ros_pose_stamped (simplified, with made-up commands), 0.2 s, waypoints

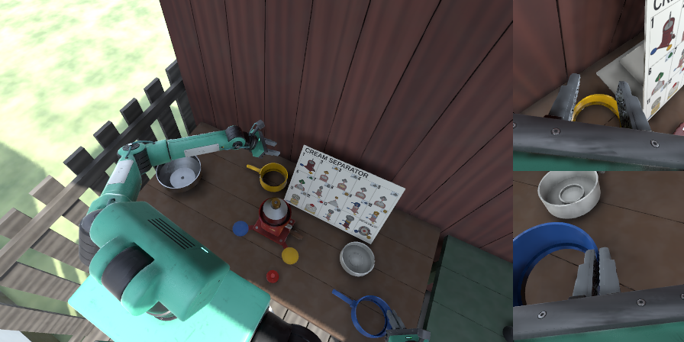R 386 -526 98, 69 45 -57, 54 -84 -1, 4. L 733 132 225, 55 -57 -60, -72 -69 0, 43. Base. Camera 66 -189 1227, 45 28 -85, 51 -86 -2
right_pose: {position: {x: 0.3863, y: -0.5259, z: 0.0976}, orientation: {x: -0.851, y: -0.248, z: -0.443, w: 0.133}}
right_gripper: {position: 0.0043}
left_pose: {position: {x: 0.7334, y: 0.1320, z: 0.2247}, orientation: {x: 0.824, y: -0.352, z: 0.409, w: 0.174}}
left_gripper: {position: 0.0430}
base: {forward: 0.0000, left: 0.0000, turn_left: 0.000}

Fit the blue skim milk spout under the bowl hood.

right_pose: {position: {x: 0.4005, y: -0.4850, z: 0.1281}, orientation: {x: -0.845, y: -0.270, z: -0.437, w: 0.147}}
right_gripper: {position: 0.0000}
left_pose: {position: {x: 0.7283, y: 0.1335, z: 0.2148}, orientation: {x: 0.807, y: -0.413, z: 0.375, w: 0.192}}
left_gripper: {position: 0.0400}
base: {forward: 0.0000, left: -0.0002, turn_left: 0.000}
